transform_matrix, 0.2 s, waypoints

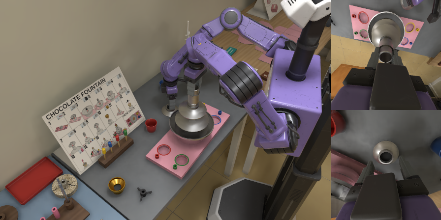R 550 -100 64, -1 0 -100, 48 -88 0, 73. L 406 39 300, 0 0 -100, -28 -96 0, 37. Base. Camera 208 963 1116, 23 -67 -71, -95 -33 0
right matrix: 0.879 0.477 -0.011 0.550 0.477 -0.879 -0.001 -0.100 -0.010 -0.004 -1.000 0.064; gripper: 0.073
left matrix: 0.959 -0.284 0.003 0.406 -0.284 -0.959 0.000 0.039 0.003 0.000 -1.000 0.300; gripper: 0.037
base: 0.000 0.000 0.000

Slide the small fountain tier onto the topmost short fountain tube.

right matrix: 0.879 0.477 -0.002 0.550 0.477 -0.879 0.001 -0.100 -0.001 -0.002 -1.000 0.053
left matrix: 0.959 -0.284 0.004 0.406 -0.284 -0.959 0.000 0.040 0.003 -0.001 -1.000 0.301; gripper: 0.000
